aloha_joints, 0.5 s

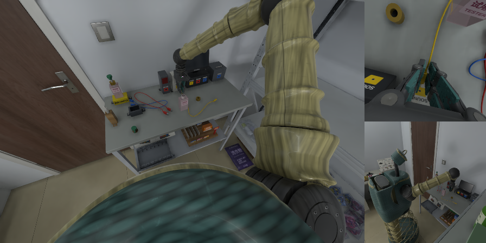R joints 124 29 30 91 -54 -54 31, 819 -268 53, -1 0 -100, -4 100 0, 11. Torso joints 623. Base. Head -20 52. Camera 121 -26 614, 58 -21 -79, -34 -94 0
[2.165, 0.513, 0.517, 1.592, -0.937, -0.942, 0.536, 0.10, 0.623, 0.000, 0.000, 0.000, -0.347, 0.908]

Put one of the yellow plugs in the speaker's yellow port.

[2.142, 0.497, 0.527, 1.542, -0.921, -0.953, 0.513, 0.00, 0.623, 0.000, 0.000, 0.000, -0.347, 0.907]
